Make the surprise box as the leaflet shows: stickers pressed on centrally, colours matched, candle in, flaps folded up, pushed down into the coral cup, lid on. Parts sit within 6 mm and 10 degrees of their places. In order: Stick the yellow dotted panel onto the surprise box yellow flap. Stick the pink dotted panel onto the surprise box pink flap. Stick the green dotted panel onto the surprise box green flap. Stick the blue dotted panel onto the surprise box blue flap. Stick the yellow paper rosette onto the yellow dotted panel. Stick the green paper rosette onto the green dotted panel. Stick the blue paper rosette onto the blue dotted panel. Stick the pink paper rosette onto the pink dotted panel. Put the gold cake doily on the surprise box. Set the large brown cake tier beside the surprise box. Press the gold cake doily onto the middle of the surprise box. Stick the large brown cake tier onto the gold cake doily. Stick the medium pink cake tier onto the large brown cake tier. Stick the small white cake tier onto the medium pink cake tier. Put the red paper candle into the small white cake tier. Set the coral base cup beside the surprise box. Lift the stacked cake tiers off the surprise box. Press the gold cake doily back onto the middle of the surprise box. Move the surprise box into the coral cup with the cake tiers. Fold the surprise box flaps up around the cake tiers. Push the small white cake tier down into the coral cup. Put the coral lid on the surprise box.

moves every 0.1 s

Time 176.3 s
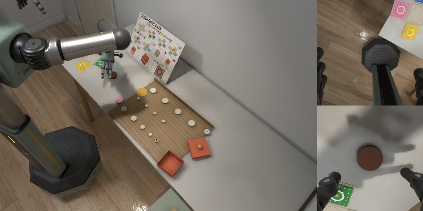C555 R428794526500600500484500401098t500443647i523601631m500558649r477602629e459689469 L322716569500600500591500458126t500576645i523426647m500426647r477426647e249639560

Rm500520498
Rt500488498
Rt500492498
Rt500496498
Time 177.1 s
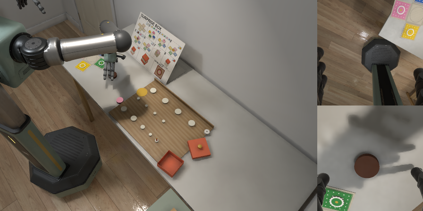C555 R434794522501600500480500402119t500430645i523601631m500567647r477602629e461689464 L322716569500600500591500458126t500576645i523426647m500426647r477426647e249639560

R545498466500518500500t500511500m500490500e510497458
R551498461500522500500t500509500m500490500e508497454
R553499460500524500500t500508499m500489499e505499451
R552501460500524500500t500506499m500489499e502501456
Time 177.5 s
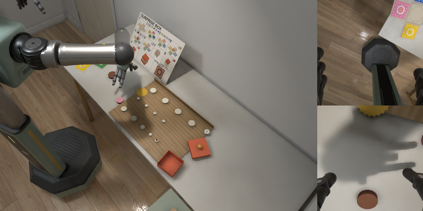C555 R457794505500600500448500414096t500440645i523600631m500554647r477602629e464688444 L322716569500600500591500458126t500576645i523426647m500426647r477426647e249639560

R552503461500524500500t500506500m500489500e500500462
R546509466500521500500t500507500m500489498
R538517471500517500500t500508500m500489493
R527521479500511499500t500509500m500495497
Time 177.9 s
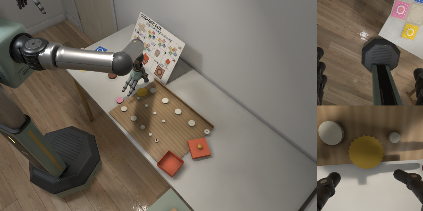C555 R476800491500600500426500433075t500447645i523600631m500540643r477602629e464689430 L322716569500600500591500458126t500576645i523426647m500426647r477426647e249639560

R517521487t500509499m500496495
R508514493t500509496m500499498
Rt500509493
R499499500500500500500t500501500i500502498m500494498r500500501
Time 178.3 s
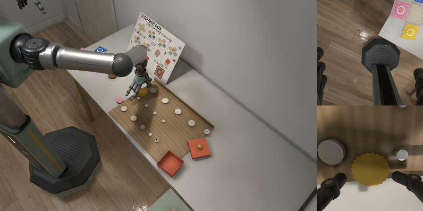C555 R479805489500600500425500434063t500458641i523600631m500538640r477602629e464690430 L322716569500600500591500458126t500576645i523426647m500426647r477426647e249639560

Rm500500499r500501500
Rt500502498m500499500
R498499499t500509497i500501499m500493499r500498502
Rt500515496i500498501m500484497r500494505
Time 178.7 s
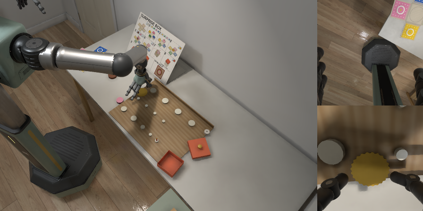C555 R479805489500600500425500434055t500461641i523599632m500534639r477602630e464690430 L322716569500600500591500458126t500576645i523426647m500426647r477426647e249639560

Rt500501496i500504496m500503500r500500499
Ri500504496
Rt500494498i500508493
Rr500503498
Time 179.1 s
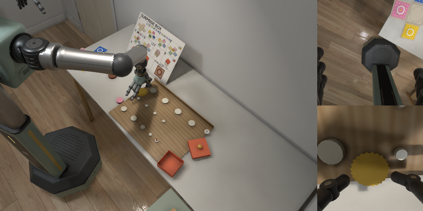C555 R479805489500600500425500434058t500462637i523599632m500537639r477602629e464690430 L322716569500600500591500458126t500576645i523426647m500426647r477426647e249639560

Ri500504496
Ri500502498
hold
Ri500503497
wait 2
R498498500
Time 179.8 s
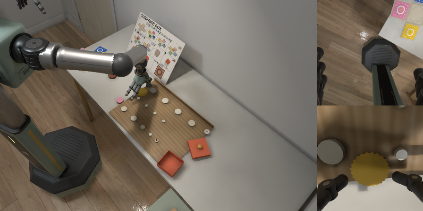C555 R479805489500600500425500434061t500460638i523600631m500538639r477603629e464690430 L322716569500600500591500458126t500576645i523426647m500426647r477426647e249639560

Ri500502498
hold
R499499500
Ri500504496
R499501500i500504496
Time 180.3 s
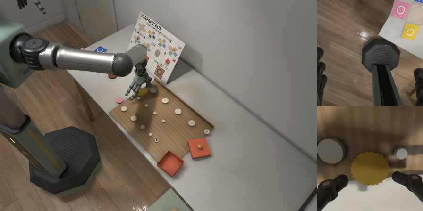C555 R479805489500600500425500434061t500460638i523600632m500538639r477603629e464690430 L322716569500600500591500458126t500576645i523426647m500426647r477426647e249639560

R497506501i500503497
R496510502
R496511502
R498509501i500503498
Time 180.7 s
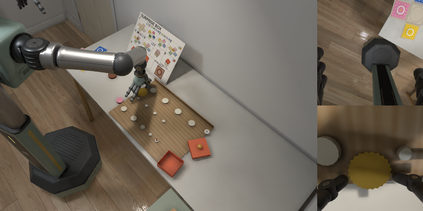C555 R478810490500600500425500434061t500460638i523599632m500539639r477603629e464692432 L322716569500600500591500458126t500576645i523426647m500426647r477426647e249639560

R499508500
R499508499i500504496
R498507499i500502498
R498506499
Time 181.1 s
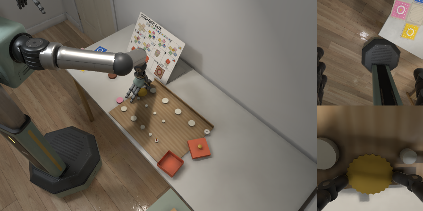C555 R478812490501600500425501434061t500460637i523602629m500538638r477603629e464693434 L322716569500600500591500458126t500576645i523426647m500426647r477426647e249639560

R498506499m500500501
Rt500500501
Rt500500502m500500502
hold
R498506499t500503498m500497497
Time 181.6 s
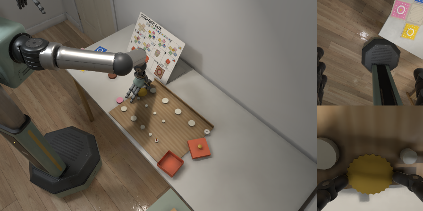C555 R478812490501600500425501434061t500460637i523603629m500539638r477603629e464693434 L322716569500600500591500458126t500576645i523426647m500426647r477426647e250639560

R499507499500500500500t500505493m500494493
R499508499
Rt500505495m500496495
hold
